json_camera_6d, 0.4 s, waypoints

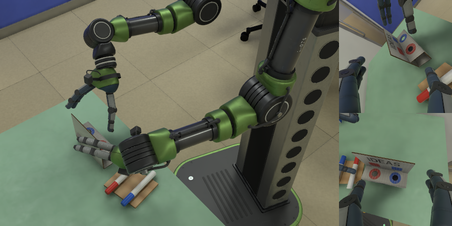R -229 6 1265, -39 89 25, -83 -45 32, 126, tips 0 -75 145, 12 74 147, -12 74 147. L -186 110 1175, -71 -5 70, 62 41 67, 126, tips 0 74 146, 12 -73 147, -12 -72 147. Base. Camera 1047, 0 -68 -73
{"right": {"position": [-0.229, 0.006, 1.265], "rotation": [-0.400, 0.082, -0.913, -0.832, -0.451, 0.324], "gripper": 0.126, "thumb": [0.000, -0.075, 0.145], "index": [0.012, 0.074, 0.147], "middle": [-0.012, 0.074, 0.147]}, "left": {"position": [-0.186, 0.110, 1.175], "rotation": [0.317, -0.912, 0.262, 0.625, 0.409, 0.665], "gripper": 0.126, "thumb": [0.000, 0.074, 0.146], "index": [0.012, -0.073, 0.147], "middle": [-0.012, -0.072, 0.147]}, "base": [0.000, 0.000, 0.000]}

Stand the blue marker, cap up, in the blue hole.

{"right": {"position": [-0.235, -0.064, 1.266], "rotation": [-0.312, -0.100, -0.945, -0.841, -0.433, 0.324], "gripper": 0.126, "thumb": [0.000, -0.075, 0.146], "index": [0.012, 0.073, 0.147], "middle": [-0.012, 0.074, 0.147]}, "left": {"position": [-0.179, 0.113, 1.169], "rotation": [0.126, -0.969, 0.213, 0.646, 0.243, 0.724], "gripper": 0.109, "thumb": [0.000, 0.063, 0.146], "index": [0.012, -0.061, 0.147], "middle": [-0.012, -0.062, 0.147]}, "base": [0.000, 0.000, 0.000]}
